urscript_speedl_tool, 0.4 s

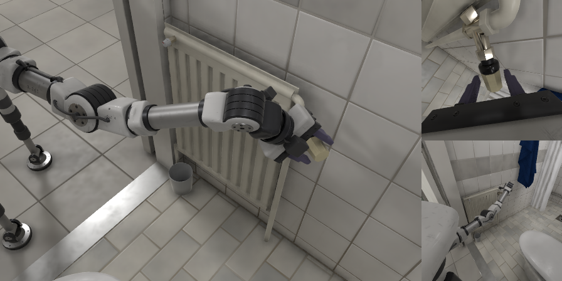R 222 583 491, 73 67 16, 63 -74 21, 53. Camera 1179, 0 75 66, 100 0 0

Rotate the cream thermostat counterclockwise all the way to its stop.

speedl(in_tool([0.000, 0.000, -0.001, 0.00, 0.00, 0.00]), a=5)
rq_move(179)
